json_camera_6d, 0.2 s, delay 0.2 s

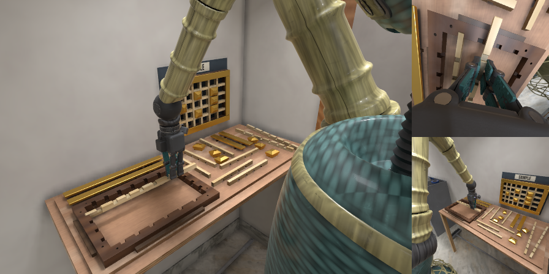R -107 116 840, 4 91 41, 66 28 -70, 12. Camera 533, -3 -91 -41
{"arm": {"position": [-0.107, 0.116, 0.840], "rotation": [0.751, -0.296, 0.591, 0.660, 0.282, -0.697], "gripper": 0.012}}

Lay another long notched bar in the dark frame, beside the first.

{"arm": {"position": [-0.142, 0.139, 0.836], "rotation": [0.751, -0.287, 0.595, 0.660, 0.285, -0.695], "gripper": 0.000}}
